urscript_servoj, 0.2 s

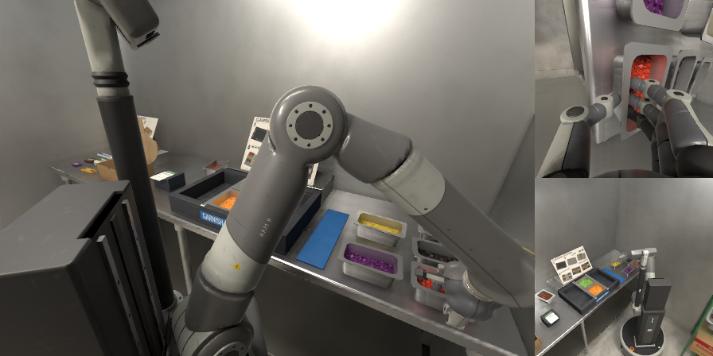R joints -20 21 -38 113 45 59 -118, 634 8 60, 39 41 -83, 56 60 56, 9, tips 0 -17 176, 30 17 178, 0 16 178, -30 15 178. Torso joints 604. Base. Camera 88 -297 572, 21 89 -40, 97 -23 1
servoj([-0.3479, 0.3608, -0.6687, 1.9651, 0.7782, 1.0328, -2.0606])
rq_move(239)
set_thumb([0.000, -0.017, 0.176])
set_index([0.030, 0.017, 0.178])
set_middle([0.000, 0.016, 0.178])
set_ring([-0.030, 0.015, 0.178])
set_torso([0.604])
set_base([0.000, 0.000, 0.0000])

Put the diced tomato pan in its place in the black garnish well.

rq_move(254)
set_thumb([0.000, -0.012, 0.176])
set_index([0.030, 0.013, 0.178])
set_middle([0.000, 0.011, 0.178])
set_ring([-0.030, 0.009, 0.178])
set_base([0.000, 0.000, 0.0003])
